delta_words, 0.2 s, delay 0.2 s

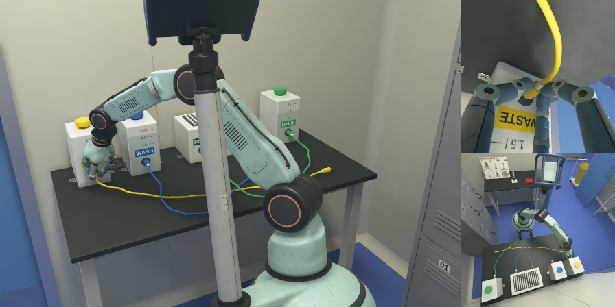R -454 670 1265, -33 91 25, -83 -16 -53, 9, tips 0 -16 146, 7 8 143, -4 10 142. Base. Camera 1521, 0 43 90, 100 1 0

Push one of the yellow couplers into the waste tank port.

R left 3 down 1 away 6 tipaway 0 open 5t500526485i477483481m519482482 B500500500
